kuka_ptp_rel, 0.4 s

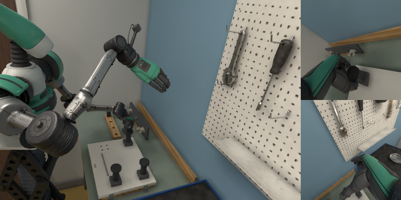R joints 94 46 -57 104 -114 85 -73, 535 -109 575, 34 66 -67, 82 -56 -13, 96, tips 15 -12 123, 21 106 124, 4 106 125, -13 107 122, -28 104 102. L joints 21 18 -33 100 -10 -104 81, 473 200 103, -1 -1 -100, -56 -83 1, 30, tips 15 -15 124, 15 -78 125, 6 -43 71, -10 -40 63, -21 -39 57. Torso joints 449. Base. Camera 384 -870 852, 17 88 -44, 98 -13 11

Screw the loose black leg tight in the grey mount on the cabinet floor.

R: PTP_REL {A1 -0.14, A2 0.14, A3 0.03, A4 -0.14, A5 0.05, A6 -0.19, A7 -0.21}
L: PTP_REL {A1 -3.90, A2 17.81, A3 0.49, A4 8.61, A5 24.66, A6 28.66, A7 -33.24}
L: GRIP(15.1)
L: SET_thumb({thumb_x 0.1, thumb_y -1.7, thumb_z -0.1})
L: SET_index({index_x 0.1, index_y 2.1, index_z -1.0})
L: SET_middle({middle_x 0.0, middle_y -0.1, middle_z -4.0})
L: SET_ring({ring_x 0.2, ring_y 0.1, ring_z -4.7})
L: SET_little({little_x 0.5, little_y -0.1, little_z -1.8})
